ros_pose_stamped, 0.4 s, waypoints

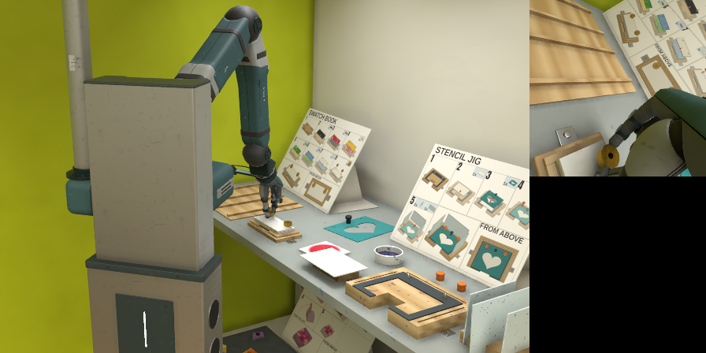R 518 -87 41, 0 0 -100, 97 -22 0, 16, tips 14 24 124, 17 66 125, 6 45 70. Base. Camera -1297 -591 683, 92 27 -27, 28 -96 0
pose: {position: {x: 0.5175, y: -0.0868, z: 0.0406}, orientation: {x: 0.782, y: 0.623, z: 0.002, w: 0.000}}
gripper: {position: 0.0159}
thumb: {thumb_x: 0.0137, thumb_y: 0.0244, thumb_z: 0.1243}
index: {index_x: 0.0168, index_y: 0.0660, index_z: 0.1253}
middle: {middle_x: 0.0063, middle_y: 0.0445, middle_z: 0.0699}
base: {forward: 0.0000, left: 0.0000, turn_left: 0.000}

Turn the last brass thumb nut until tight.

pose: {position: {x: 0.5176, y: -0.0868, z: 0.0409}, orientation: {x: 0.782, y: 0.623, z: 0.002, w: 0.000}}
gripper: {position: 0.0026}
thumb: {thumb_x: 0.0003, thumb_y: 0.0345, thumb_z: 0.1235}
index: {index_x: 0.0294, index_y: 0.0564, index_z: 0.1245}
middle: {middle_x: 0.0063, middle_y: 0.0444, middle_z: 0.0699}
